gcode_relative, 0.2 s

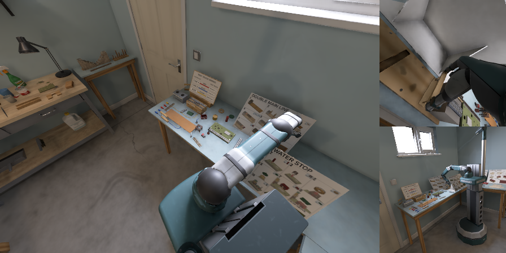R 85 -541 78, 16 6 -98, -27 96 2, 63, tips 15 -8 124, 15 95 127, 6 45 63. Base. Camera 4 132 858, 53 -34 -78, -54 -84 0

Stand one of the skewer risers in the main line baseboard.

G91 G1 X6.9 Y1.7 Z-0.9 A-0.3 B0.6 C0.0 S48.3
